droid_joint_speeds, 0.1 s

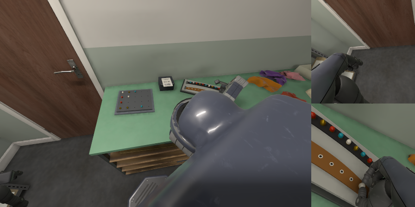R joints 96 57 -3 38 18 -60 -27, 83 -849 26, 1 -2 -100, 32 -95 2, 2, tips 18 34 105, 19 57 107, 7 45 63, -10 43 56, -22 42 51. L joints 60 54 -68 124 40 -98 38, 441 224 149, 0 -1 -100, -100 0 0, 96, tips 15 12 123, 21 -106 124, 4 -106 125, -13 -107 122, -28 -104 102. Torso joints 559. Base. Head -50 48. Camera 82 -54 599, 43 -51 -74, -76 -65 0

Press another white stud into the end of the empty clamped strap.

[0.00, 0.01, 0.00, -0.03, 0.00, 0.01, 0.00, 1.00, 0.000, 0.000, 0.000, 0.000, 0.000, 0.000, 0.000, 0.000, 0.000, 0.000, 0.000, 0.000, 0.000, 0.000, 0.000, -0.02, 0.01, 0.00, 0.00, 0.00, -0.01, 0.01, 0.00, 0.000, 0.000, 0.000, 0.000, 0.000, 0.000, 0.000, 0.000, 0.000, 0.000, 0.000, 0.000, 0.000, 0.000, 0.000, -0.001, 0.000, 0.000, 0.00, 0.00, 0.00]
